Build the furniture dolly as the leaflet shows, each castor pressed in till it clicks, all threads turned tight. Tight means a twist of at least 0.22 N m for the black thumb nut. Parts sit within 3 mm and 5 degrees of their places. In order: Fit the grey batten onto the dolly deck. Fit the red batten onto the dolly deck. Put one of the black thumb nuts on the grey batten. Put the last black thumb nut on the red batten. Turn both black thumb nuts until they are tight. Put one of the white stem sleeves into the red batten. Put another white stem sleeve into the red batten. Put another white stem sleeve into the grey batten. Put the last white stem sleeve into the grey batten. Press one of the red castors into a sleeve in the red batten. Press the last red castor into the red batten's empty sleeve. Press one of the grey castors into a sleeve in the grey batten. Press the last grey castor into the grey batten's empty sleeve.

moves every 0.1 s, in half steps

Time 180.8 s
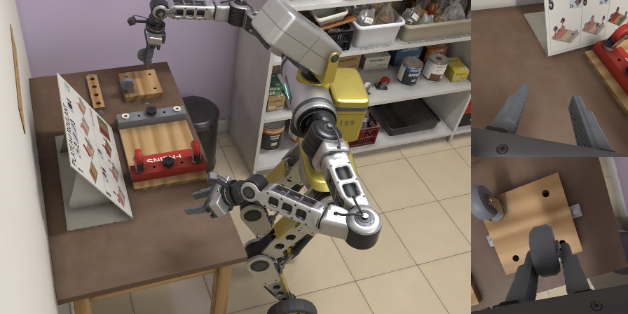C544 R446807693479598495479500598026e527760707 L495798511425561523530500596050e601761466

R489484443500538500500e473488480
R488494442500538500500e474490477
R488500442500538500500
R488502442500538500500
R489502443500538500500
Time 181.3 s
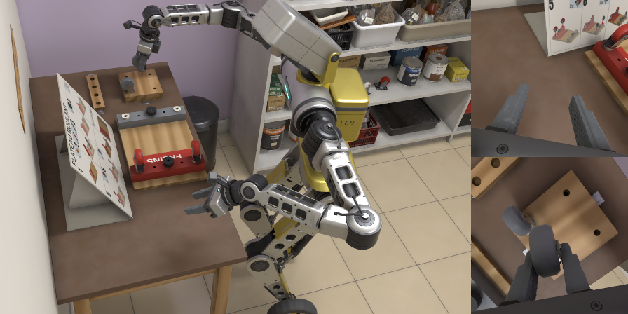C544 R442805676479598504517500599026e520758701 L495798511425561523530500596050e601761466

R490502443500538500500
R489502443500538500500
R489502443500538500500
R490502441500536500500
R490502441500536500500
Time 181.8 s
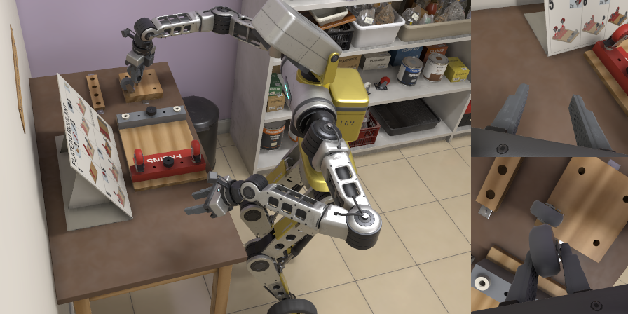C544 R439805660482598511550500587026e512758690 L495798511425561523530500596050e601761466

R490502443500538500500
R490502443498538501500
R490502443498538501500
R490502441500538500500
R490502441500538500500
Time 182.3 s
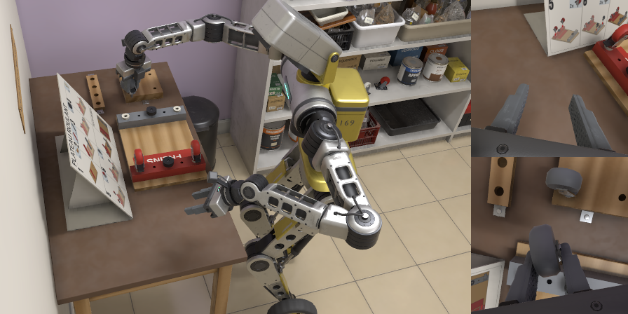C544 R437806646486598515575500566026e504758675 L495798511425561523530500596050e601761466

R490502441500536500500
R490502443500536500500
R491502444501536502500
R493502452501530502500
R494502465500522500500
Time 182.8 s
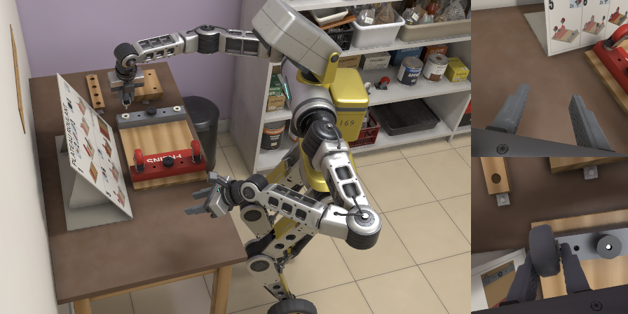C544 R434807630492598520594500535026e500757656 L495799511425561523529500596050e601761466

R498500481500512500500
hold
R500500500500500500500
hold
hold
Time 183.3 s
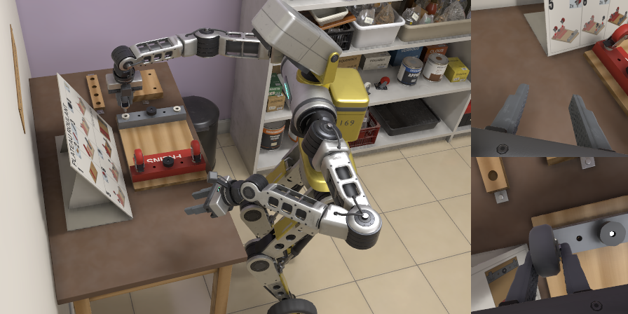C544 R434807627494598520595500530026e500757652 L495798511425561523530500596050e601761466

R499506498
R498514496
R498520496
R499520498
R500518500
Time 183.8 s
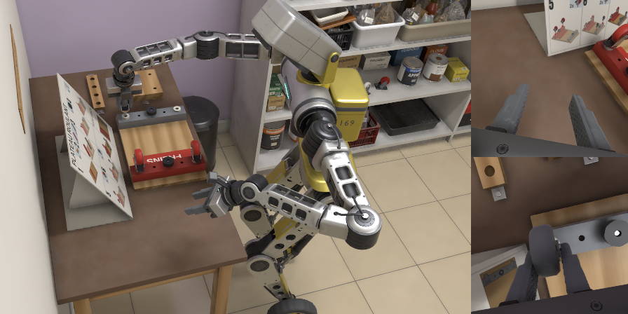C544 R433811627494598520595500530026e500759651 L495799511425561523530500596050e601761466

R500518500
R501524502
R501528502
R498530501
R498528501
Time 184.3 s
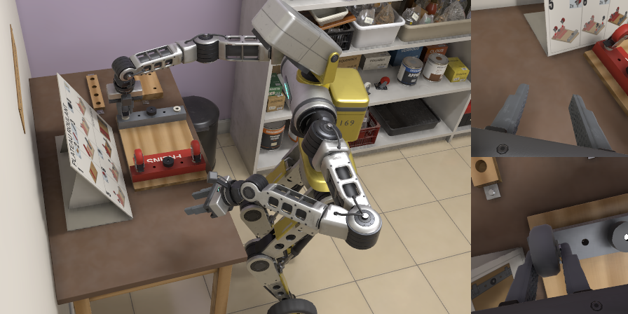C544 R433816627493598520595500530026e500762651 L495798511425561523530500596050e601761466

R500536500
R500546500
R500546500
R500546500
hold
hold
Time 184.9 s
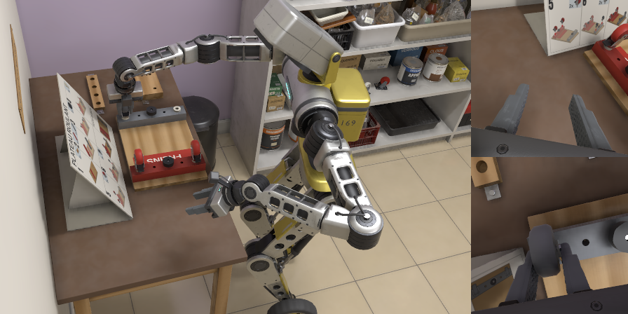C544 R433817627492598520595501530026e500762650 L496798511424561523530500596050e601760466

R500532500
R500518500
R500504500
R500494500
R500492500
